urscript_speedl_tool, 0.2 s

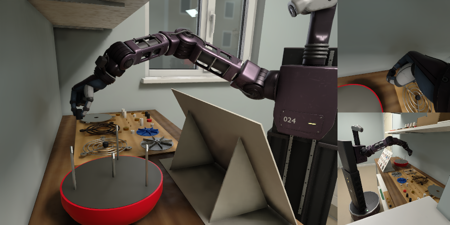R -251 165 606, -12 93 -35, -95 0 31, 6, tips 13 26 104, 13 51 105, 6 38 53, -9 35 47, -18 35 43. Base. Camera 375, 1 25 97, 100 -2 0

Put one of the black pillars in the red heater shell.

speedl(in_tool([0.001, 0.001, 0.002, 0.00, 0.00, 0.00]), a=5)
rq_move(255)
set_thumb([0.000, 0.000, 0.000])
set_index([0.000, 0.000, 0.000])
set_middle([0.000, 0.000, 0.000])
set_ring([0.000, 0.000, 0.000])
set_little([0.000, 0.000, 0.000])
set_base([0.040, 0.086, 0.47])
